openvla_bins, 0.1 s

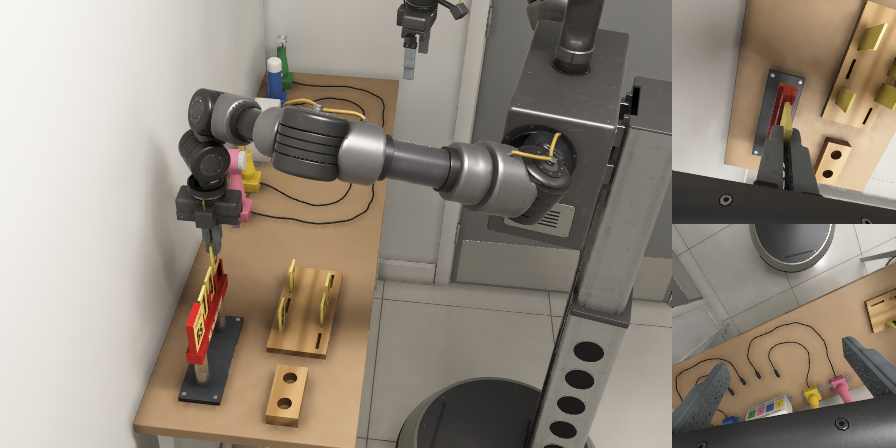R 168 -343 1696, -2 77 64, -33 60 -73, 110. L -229 40 1512, -2 77 64, 99 9 -7, 4. Base. Camera 1239, 2 -77 -64

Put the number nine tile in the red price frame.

128 128 128 128 128 128 255 128 128 128 128 128 128 0 128 128 128
